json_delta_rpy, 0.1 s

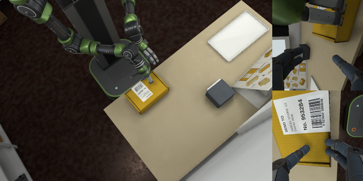R 494 29 913, 18 1 -98, -98 -5 -18, 33, tips 0 -26 145, 12 24 146, -12 24 146. L 444 117 963, 85 5 -53, -53 -3 -85, 65, tips 0 41 145, 12 -40 147, -12 -41 147. Base. Camera 1005 -177 2334, -33 7 -94, 59 80 -14

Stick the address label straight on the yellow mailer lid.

{"right": {"position": {"x": -0.9, "y": 0.4, "z": -0.4}, "grip": 0.27}, "left": {"position": {"x": -0.4, "y": 0.0, "z": 0.2}}}
